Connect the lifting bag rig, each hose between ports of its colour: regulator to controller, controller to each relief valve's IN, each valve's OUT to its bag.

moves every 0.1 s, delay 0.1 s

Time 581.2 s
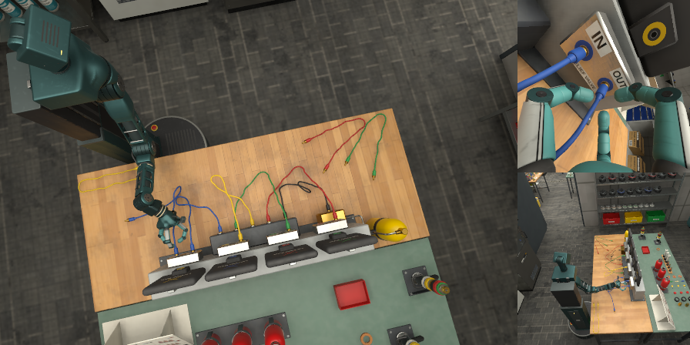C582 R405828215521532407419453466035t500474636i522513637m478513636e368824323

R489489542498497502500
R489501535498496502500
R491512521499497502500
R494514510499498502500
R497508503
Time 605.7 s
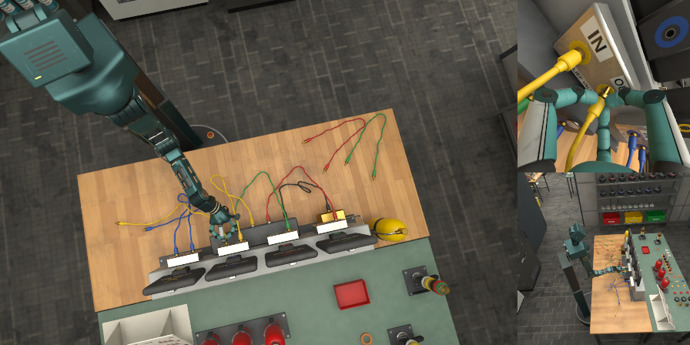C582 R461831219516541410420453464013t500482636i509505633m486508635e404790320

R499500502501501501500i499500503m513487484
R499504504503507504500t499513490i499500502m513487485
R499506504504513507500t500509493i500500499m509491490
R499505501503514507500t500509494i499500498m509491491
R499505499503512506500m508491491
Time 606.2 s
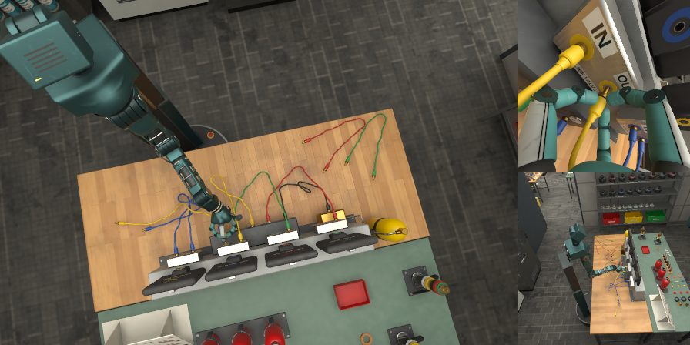C582 R460833220505545411419449470015t500482636i511507637m486508635e405790320

R499503499502508504500m509491491
Rm509491491
Rt500509496i493496494m509495495
hold
hold
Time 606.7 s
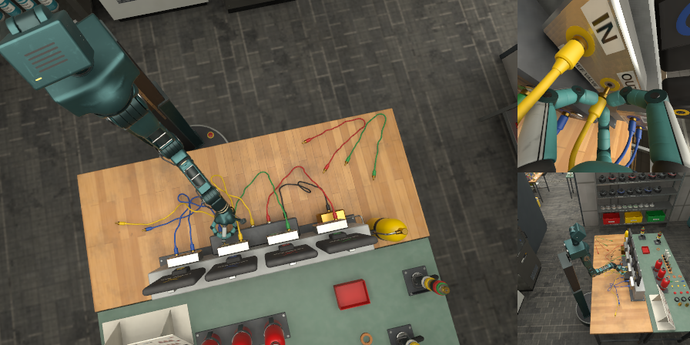C582 R460834220491547412419445478015t500482636i511506635m486508635e408790317

hold
R501499499
R502499498i497499500
R502499498
R501499498i497498499m510494493
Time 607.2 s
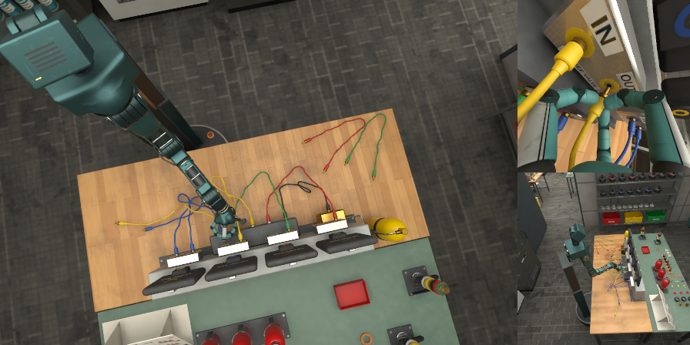C582 R460834219492547412419445478012t500483637i508504631m485508636e409790317

R501499497t500510494i495497498m512493492
R501500496500499499500t500511493i494497497m513492491
R499500496500495497500t500512492i493496496m515492489
R498499497500492496500t500513492
R498497497498494496500t500512492i494496497m514492490
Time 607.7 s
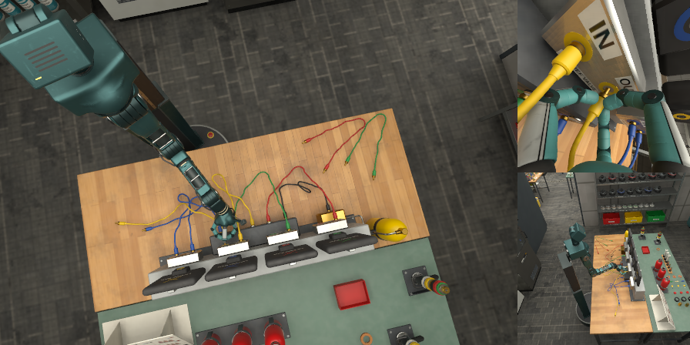C582 R460834218496547412419447475012t500483637i507504631m485508637e408790316

R499497496496498497500
R500498497494500499500t500512492i496498499
R501499497493500499500t500511493i498499501m513493491
Rt500510494i501500502m511493492
Rt500508494i502501503m510494493
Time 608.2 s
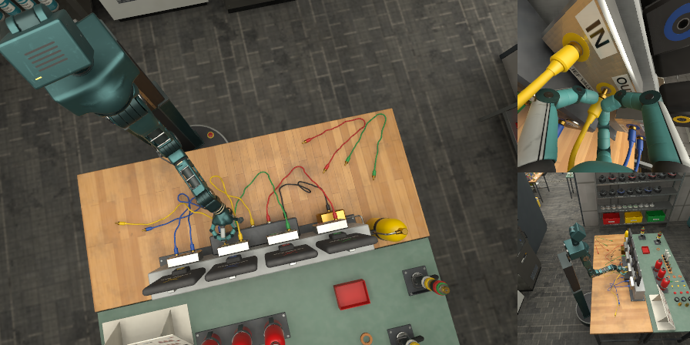C582 R460833217503541409418448475010t500482638i504502629m485509637e406790318

Rt500507495i503502503m508495494
Rt500507496i503502503m507496495
hold
Ri500500501m508495495
R500498498t500509494i497499498m510494493
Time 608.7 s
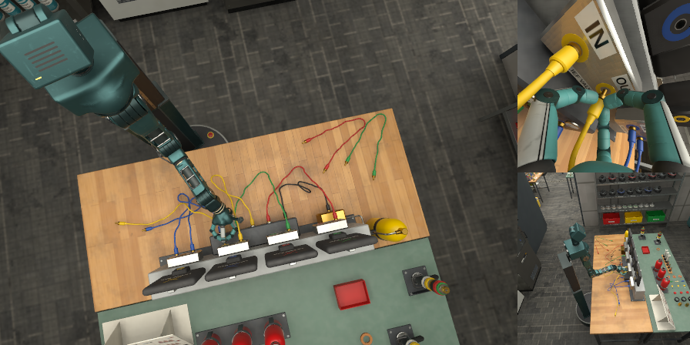C582 R460833217503540408418448475013t500482638i508504633m485509637e406790319

R501497499
R501497499t500509495
R501496499
R501496498i500500501m509494494
R501497496
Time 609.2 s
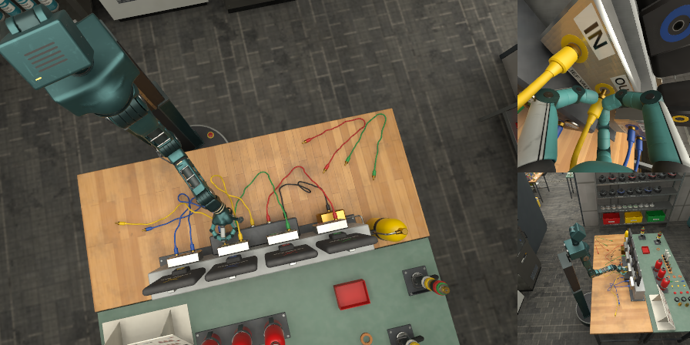C582 R460832218503540408418448475011t500482638i506503632m485509637e406790319

R501498495t500508495i501501501m509495494
R501498495i501501501m508495495
R501498495t500507496i502501501
R502498495i501500500
R501498495t500508495i499500499
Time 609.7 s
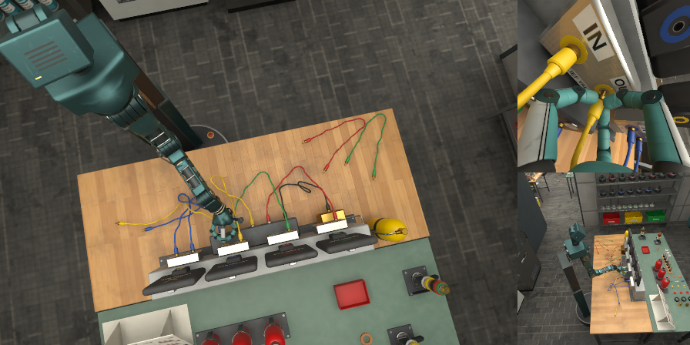C582 R461832217503540408418448475012t500482638i507504633m485509637e406790318

Ri498499498m510494494
R501498496t500509495i497499498m510494493
Rt500510494m511493492
hold
R501498496500500500500
R501498496501500500500
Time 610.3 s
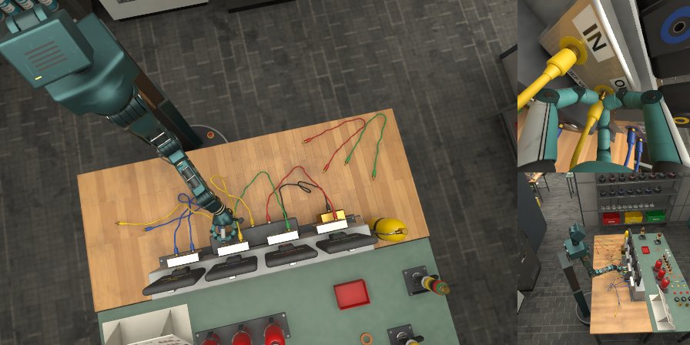C582 R461832217503540408418448475012t500482637i506504632m485509637e407790318

R501499496502500500500
hold
R501500496
R501500495
hold
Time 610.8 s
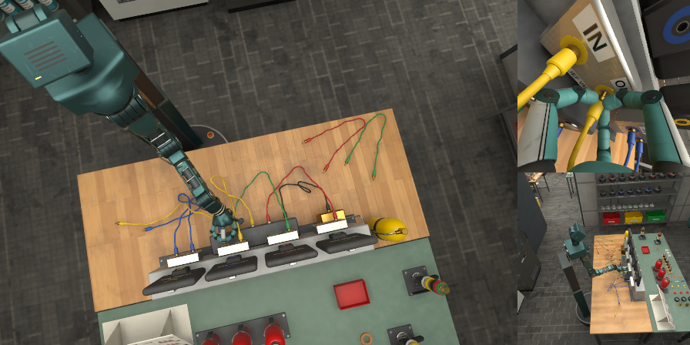C582 R461832216503542409419449473011t500482637i506504631m485509637e407790317

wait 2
R501500498
R501500499
hold
Ri499500501m511493492
hold
R500500499
hold
Rt500508495i500500502m510494493
hold
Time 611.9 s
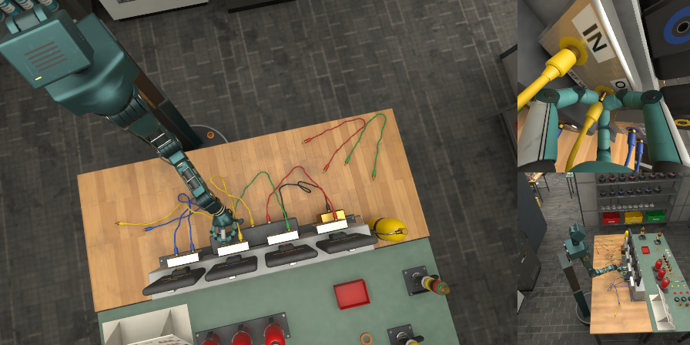C582 R461833216503542409418449473011t500483638i506504631m485509637e407790317

R500499500496500499500i501501502
R500498500491500498500
R500497500488500497500m509494494
R500495500489500497500i499500499m509494494
R500496499493500499500t500508495m508495494
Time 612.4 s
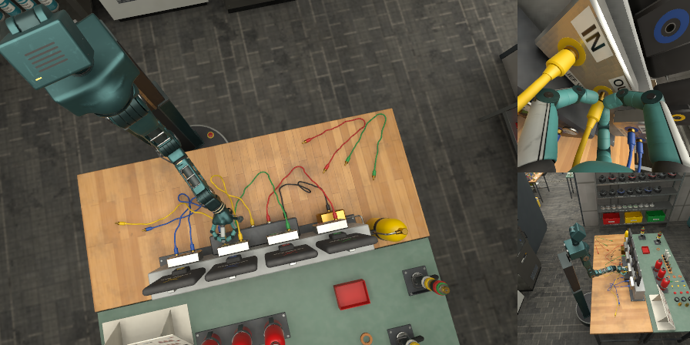C582 R461832217504530405417448480012t500482638i507504633m485509637e406790319

Rt500508495m508495494
Rm509495494
Rm509494494
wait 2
R500499499t500509494m510494493
R501500499
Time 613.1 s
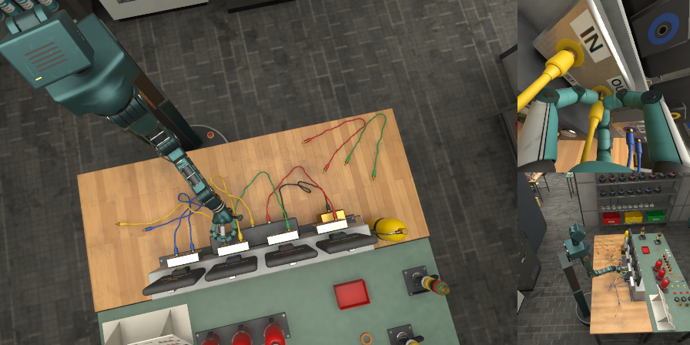C582 R461831217505527404417448482012t500482638i507504632m485509637e405790320

hold
R500499498
R501499497
R501499495
R501499494i499499499
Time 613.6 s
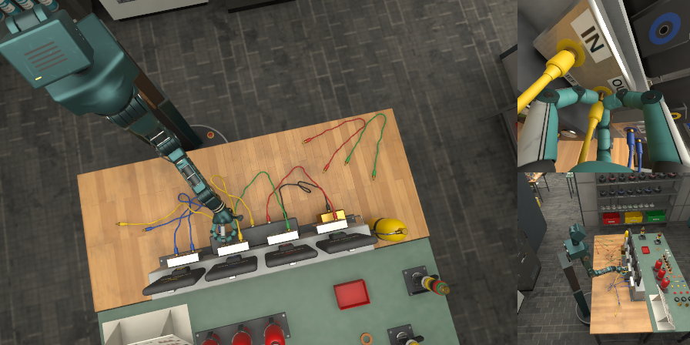C582 R461832216505527404417448482012t500482637i507504632m485509637e405790320

R501499493t500509494m511493492
R501499493t500510494i497498498m513492491
Rt500511493i496498497m514492490
hold
Rt500509495
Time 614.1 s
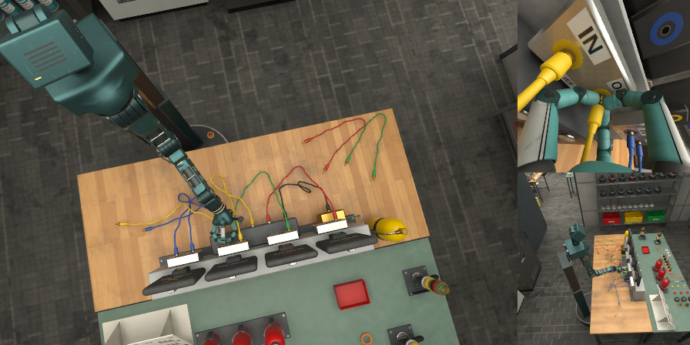C582 R461832215504526404417448482010t500484636i506504632m485509637e406790319

Ri495497497
hold
R501500500
R500500507500501498500
R496497517500501497500
R486483527501501496500t500508495i496498497
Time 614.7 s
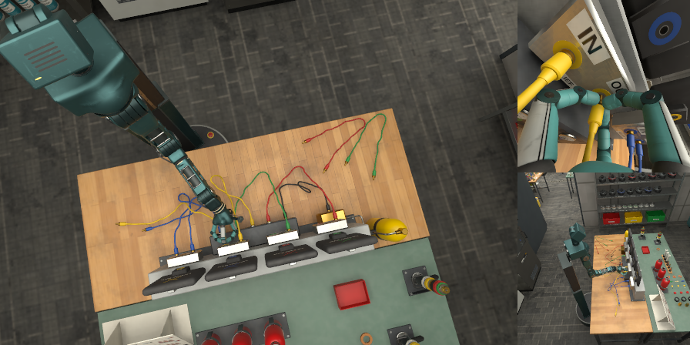C582 R461831216504526404416449483010t500484636i506504632m485509637e406790320

R475468532503502496500t500505498i499501500m510495494
R466459526506503498500i499501500
R460457515508504501500i499500499m510494493
R453463504509506502500t500506497i498500499
R447471497508507502500i499500499
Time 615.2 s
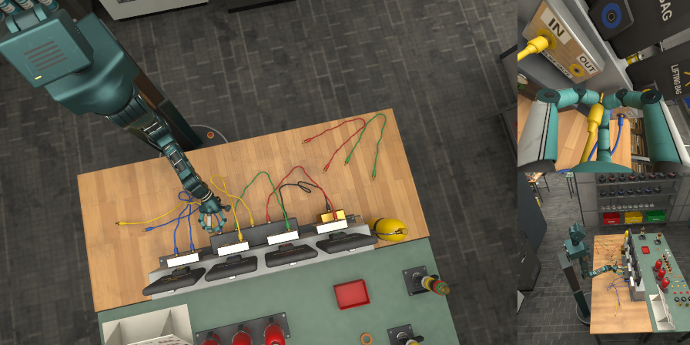C582 R447815229502534406413454482011t500483637i506504632m485509637e395790335

R443477493507507501500i499501500m510495493
R441482492506507500500i499501500m510495493
R440488492504508499500t500505497i500501501m509495494
R439493491502509499500i500501501
R439501488502510500500i500501500
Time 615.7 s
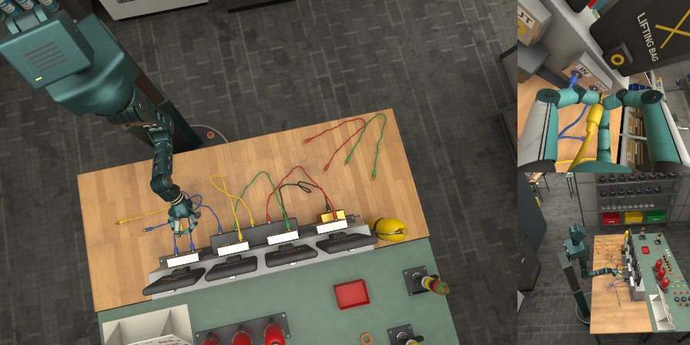C582 R416803226491545411411455487011t500483637i507504632m485509637e399790338

R441511486503511500500i499501500m509496494
R444521485505511499500i499501500m509496494
R447528485507511499500m509496494
R452534485509510498500t500506497m510496494
R457540485510509497500
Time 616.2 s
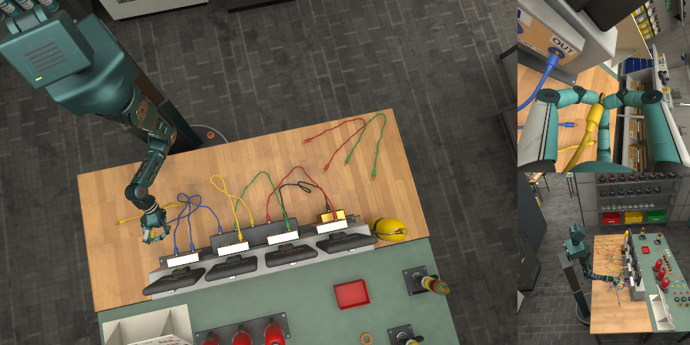C582 R384811219476551418410457500011t500483637i507504633m485509637e401791328

R464546484511507496500
R472550482511505495500
R479553481511504494500
R485554482510504494500t500505497m509496494
R489553486510505495500
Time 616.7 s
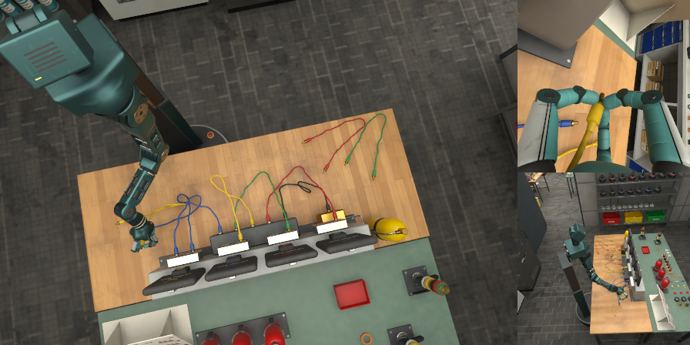C582 R366837210472568432407465503011t500483638i507504633m485509637e393789310

R492550490509506496500
R496541495508506497500i501500501m509496495
R498531499506504498500m509496495
R499524501503502499500m509496494
R500519501m509496495
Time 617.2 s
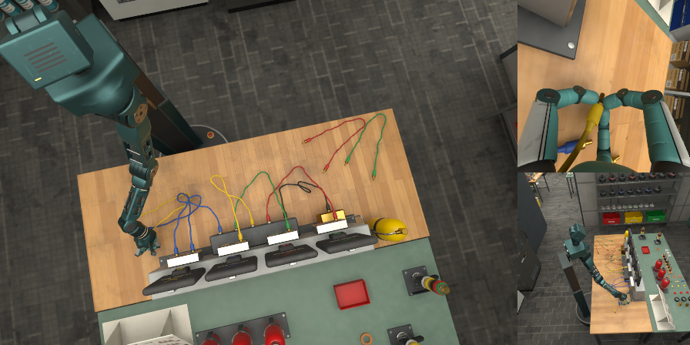C582 R362862205471579446405470508012t500483638i507504633m485509637e386782293

R501514500m509497495
R501510500t500504497i501501500m508497495
R500505500t500503498i503502501m505498497
Rm505498497
Rt500504498m506498497
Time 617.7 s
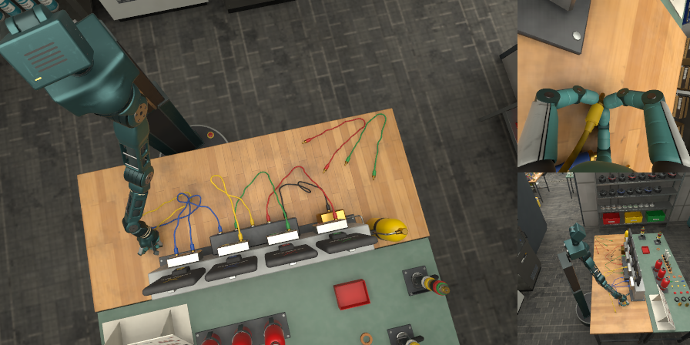C582 R362869206471579447405470508013t500483638i508505634m485509637e383779287

Rt500505497i499499500m507497496
Rt500504497i498499499m506497496
R500501501t500501499i499500500m502499499
R500503501501500500500t500499500i501501500m499500500
Rt500499500i503501500m499501500
Rt500498500i503502500m498501500
